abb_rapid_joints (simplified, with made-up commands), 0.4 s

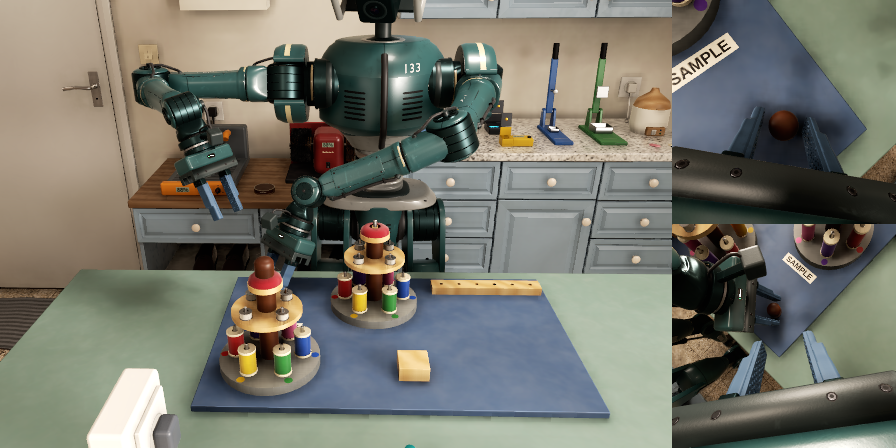R joints 107 91 -106 123 -78 66 -25, 384 -316 189, 27 39 -88, 82 -57 0, 43. L joints 83 -16 -113 75 -118 48 57, 412 -234 31, 32 -38 -87, -77 -64 0, 45. Torso joints 472. Base. Camera 1435 -66 643, -91 -3 -42, -3 100 -1
T_ROB_R: MoveAbsJ [106.9,91.1,-105.6,123.3,-77.9,65.6,-25.0], v10, fine, tool0;
T_ROB_R: g_MoveTo 43.3;
T_ROB_L: MoveAbsJ [83.1,-16.5,-113.1,74.8,-118.0,48.3,57.4], v10, fine, tool0;
T_ROB_L: g_MoveTo 44.6;
Set_torso [472.0];
Set_base [0.0,0.0,0.0];

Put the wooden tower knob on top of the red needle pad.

T_ROB_L: MoveAbsJ [83.1,-16.4,-113.2,74.9,-118.1,48.3,57.6], v10, fine, tool0;
T_ROB_L: g_MoveTo 4.6;
Set_base [-0.1,-0.1,0.0];
